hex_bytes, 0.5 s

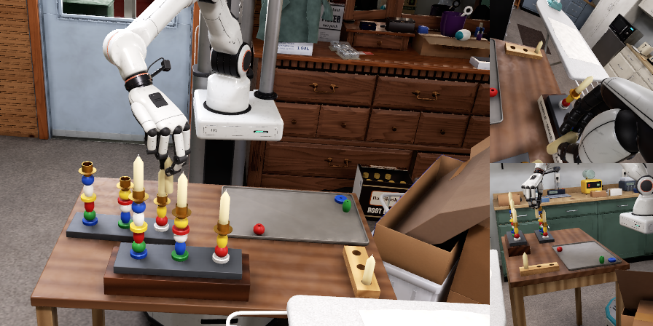R -133 636 1227, 3 100 -2, 72 -3 -69, 11, tips 22 50 177, 34 82 178, 9 83 179, -14 60 80, -31 60 72. Camera 874, 4 45 89, 100 -8 0

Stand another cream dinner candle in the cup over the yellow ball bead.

5F82E773E800800800FFF800800800800800800800800800800800800800800800
